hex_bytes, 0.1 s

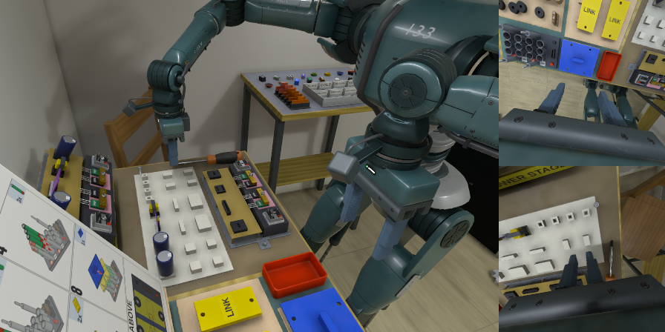R -162 461 701, 1 100 0, -35 0 94, 17. L 178 318 328, 0 100 0, -35 0 94, 62. Base. Camera 534, 4 56 83, 100 -6 0

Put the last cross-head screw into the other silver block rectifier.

8FE88D816800800800D7D8008008008008008006F0800800800
